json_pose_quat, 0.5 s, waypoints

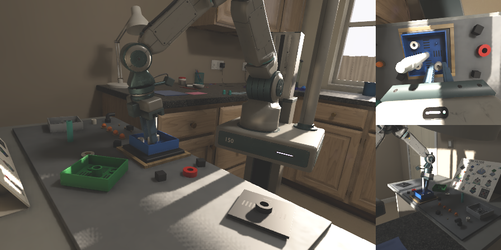R 481 -181 78, -21 6 -98, 25 97 1, 19. Camera 965 258 295, -81 -53 -26, -56 83 7
{"arm": {"position": [0.481, -0.181, 0.078], "rotation": [0.110, -0.124, -0.986, -0.017], "gripper": 0.019}}

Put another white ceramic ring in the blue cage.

{"arm": {"position": [0.480, -0.181, 0.060], "rotation": [0.110, -0.125, -0.986, -0.017], "gripper": 0.014}}
